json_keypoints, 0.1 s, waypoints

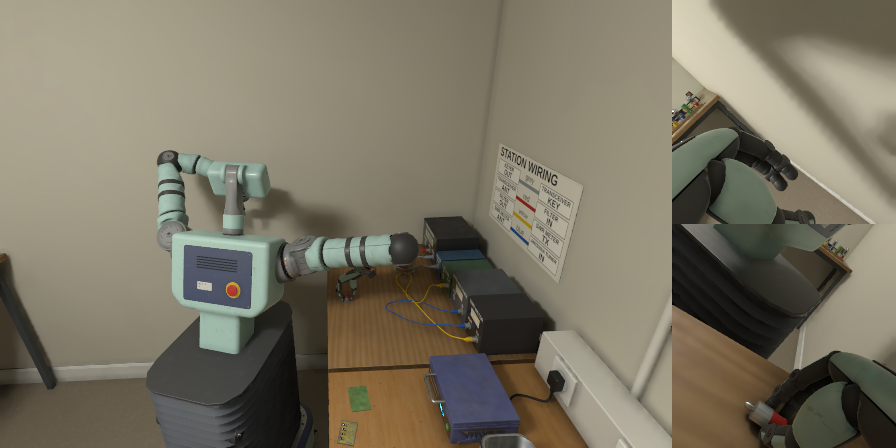R 278 -318 14, -18 -1 -98, -7 100 0, 10, tips 12 28 104, 21 50 106, 5 51 104. L 441 181 222, 17 0 -98, 0 -100 0, 28, tips 13 -19 105, 20 -59 105, 5 -60 105. Base. Camera -792 -607 822, 87 26 -42, 27 -96 -4
{"right": {"points": [298.8, -317.2, 131.6, 278.7, -333.1, 13.5, 276.6, -303.6, 13.6], "thumb": [12.2, 28.2, 104.1], "index": [20.9, 49.9, 105.7], "middle": [5.2, 50.9, 104.5]}, "left": {"points": [420.1, 180.5, 340.1, 441.0, 156.7, 221.9, 441.0, 204.9, 222.0], "thumb": [12.6, -18.8, 104.8], "index": [20.1, -59.5, 105.4], "middle": [5.3, -59.7, 105.0]}, "base": [0.0, 0.0, 0.000]}

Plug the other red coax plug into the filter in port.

{"right": {"points": [301.5, -320.3, 179.2, 282.2, -333.2, 61.0, 278.9, -313.4, 61.1], "thumb": [14.0, 37.1, 102.1], "index": [19.2, 42.0, 103.2], "middle": [4.6, 46.3, 102.8]}, "left": {"points": [420.1, 180.8, 340.2, 441.3, 156.9, 222.1, 441.3, 204.6, 222.1], "thumb": [12.6, -19.1, 104.7], "index": [19.5, -59.0, 105.4], "middle": [4.7, -59.7, 105.2]}, "base": [0.7, 0.3, 0.001]}
